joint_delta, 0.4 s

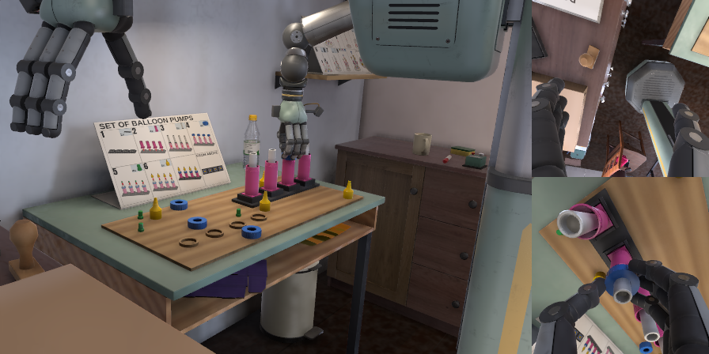R joints 93 68 -117 95 -65 -1 -26, 467 -459 121, 0 1 -100, -79 61 0, 36, tips 0 -25 145, 23 19 145, 0 29 147, -23 18 144. L joints 156 74 -146 141 -84 16 -120, 333 353 323, 0 0 -100, 0 -100 0, 126, tips 0 76 145, 23 -74 147, 0 -74 147, -23 -74 147. Torso joints 713. Base. Camera -74 724 398, 44 -86 -26, -88 -47 5

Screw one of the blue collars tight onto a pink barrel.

R463511550500487488999486t500511497i500499499m500484496r500500501 L502498502499499505500500 T498 B500500500
